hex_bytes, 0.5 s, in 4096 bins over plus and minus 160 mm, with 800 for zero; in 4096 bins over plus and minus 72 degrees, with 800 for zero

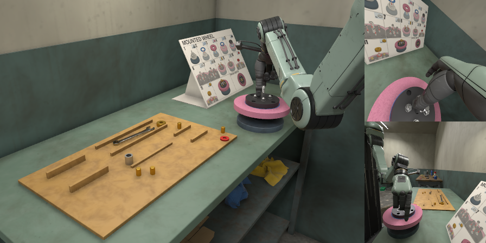R 299 370 1140, 1 100 2, 35 -2 94, 53, tips 25 9 151, 20 110 150, 8 53 90, -13 49 79. Base. Camera 493, 0 41 91, 100 0 0

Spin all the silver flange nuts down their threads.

7F180580080080080067D84B8748208008008008008008008008008007FD800803
